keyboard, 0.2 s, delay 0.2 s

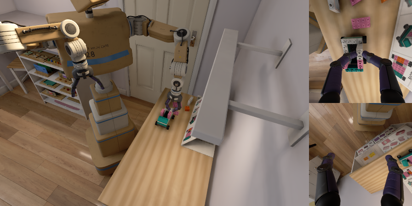R -315 579 670, 0 100 0, 89 0 46, 126, tips 0 -74 146, 0 74 147. L 149 782 750, -3 100 1, 91 3 -42, 9, tips 0 11 145, 0 -14 146. Base. Camera 1660, 3 70 72, 100 -5 0

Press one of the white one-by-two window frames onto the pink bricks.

R> d1 L> r4 x9
